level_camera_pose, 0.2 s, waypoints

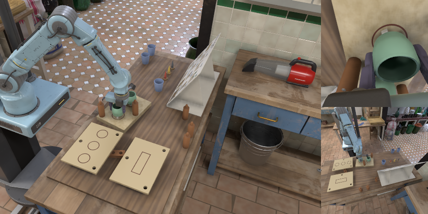R -145 967 1014, 0 100 -1, -96 0 27, 53. Base. Camera 1049, 3 68 73, 100 -4 0
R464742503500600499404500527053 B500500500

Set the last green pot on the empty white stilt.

R464742504500600499404500527045
